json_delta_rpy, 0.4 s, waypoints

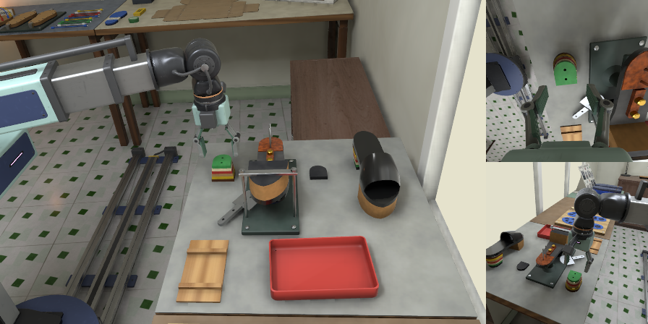R 640 161 847, 4 2 -100, 100 -7 3, 67. Camera 801 -654 1386, -11 81 -57, 99 7 -8

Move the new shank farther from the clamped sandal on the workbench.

{"arm": {"position": {"x": 0.4, "y": -68.2, "z": -7.9}, "rotation": {"roll": 7.1, "pitch": -6.2, "yaw": -15.7}, "grip": 0.20}}
